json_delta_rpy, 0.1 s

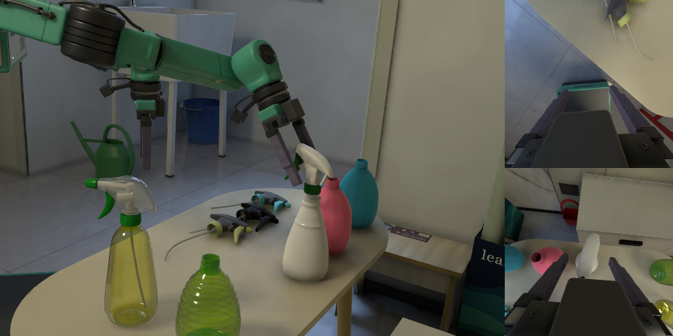R 666 -344 203, 39 -38 -84, -70 -71 0, 80. L 386 -60 147, 0 0 -100, 0 -100 0, 80. Camera 325 -1291 533, 23 92 -31, 97 -22 6

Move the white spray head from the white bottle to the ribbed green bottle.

{"right": {"position": {"x": 2.8, "y": -1.6, "z": -5.1}}}
